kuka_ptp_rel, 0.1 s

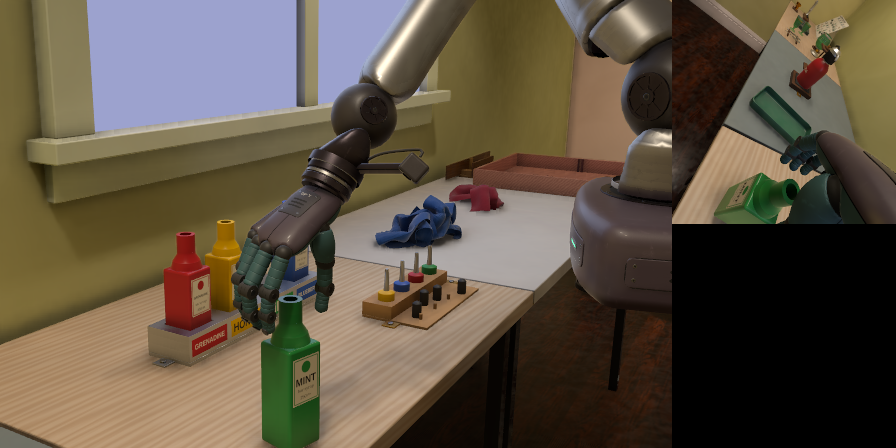R joints 42 49 51 122 -36 5 -36, 449 109 163, 6 -3 -100, 47 88 0, 71, tips 15 3 125, 21 89 125, 4 89 126, -12 91 122, -27 80 109. Torso joints 771. Base. Camera 190 869 458, 26 -94 -24, -96 -27 1

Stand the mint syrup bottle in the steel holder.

PTP_REL {A1 -1.45, A2 0.97, A3 -1.90, A4 -0.32, A5 -0.24, A6 -1.46, A7 -0.18}
GRIP(63.5)
SET_thumb({thumb_x 0.0, thumb_y 2.3, thumb_z 0.0})
SET_index({index_x 0.0, index_y -2.2, index_z 0.0})
SET_middle({middle_x 0.0, middle_y -1.8, middle_z 0.0})
SET_ring({ring_x 0.0, ring_y -1.6, ring_z 0.0})
SET_little({little_x 0.0, little_y -2.3, little_z 0.5})
